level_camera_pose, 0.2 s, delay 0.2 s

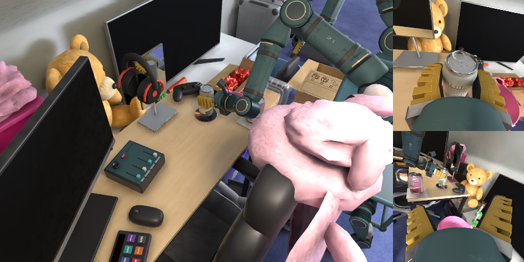R 373 649 1124, -92 9 -38, -38 -42 82, 87. L 40 731 876, -69 27 67, 70 1 72, 53. Camera 1586, 0 73 68, 100 0 0
R593662531408509462462458582087 L510683469431527567570501572053

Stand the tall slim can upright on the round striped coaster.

L510683469431528567570500572087
